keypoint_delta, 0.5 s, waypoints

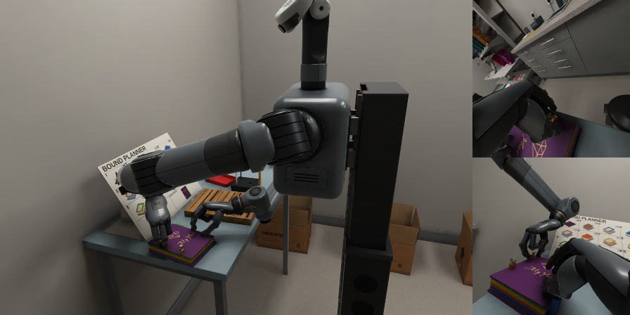R -151 582 883, -60 73 -34, -80 -51 32, 19, tips 17 30 123, 25 65 125, 6 65 125, -13 40 66. L -278 584 838, 0 100 0, -45 0 90, 24, tips 17 -27 123, 25 -67 124, 6 -67 125, -13 -40 66. Base. Camera 639, -2 35 94, 100 5 0

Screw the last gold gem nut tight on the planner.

R500509500524513491482488508t493475502i500500500m500500499r500501500 L499501500484500462516499537t500496500i500504500m500505500r500500500 B500500499
